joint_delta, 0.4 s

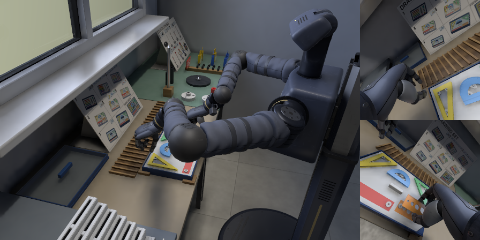R joints 86 19 -100 119 42 -82 92, 449 32 71, 3 0 -100, 97 25 3, 21, tips 15 20 124, 15 69 125, 6 44 67, -10 40 60, -21 38 54. L joints 108 61 -118 121 54 -71 88, 520 280 111, 0 0 -100, -95 -32 0, 9, tips 15 -30 125, 15 -65 125, 7 -43 74, -10 -40 66, -21 -39 60. Torso joints 554. Base. Camera -28 1054 816, 40 -75 -52, -87 -49 3

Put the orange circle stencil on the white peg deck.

R481489487501476494515485t500507499i501493499m500500500r500500500l501500500 L500501500500500500499501t500500500i500500500m500500500r500500500l500500500
